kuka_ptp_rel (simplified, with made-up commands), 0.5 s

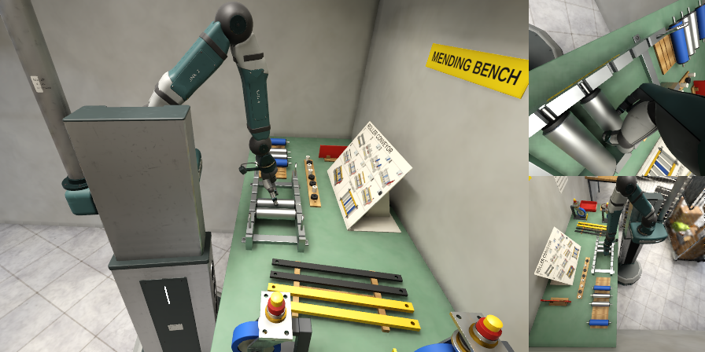R joints 78 37 137 -12 -80, 106 -361 56, -55 -27 -79, 84 -15 -53, 20, tips 14 22 124, 14 70 125, 7 44 63. Torso joints 750. Base. Camera -685 -223 654, 85 -10 -52, -10 -99 2

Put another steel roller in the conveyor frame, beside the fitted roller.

PTP_REL {A1 0.06, A2 0.28, A3 -0.14, A4 -0.14, A5 -0.06}
GRIP(25.4)
SET_thumb({thumb_x -1.9, thumb_y -27.9, thumb_z 7.1})
SET_index({index_x -4.0, index_y 28.4, index_z 8.0})
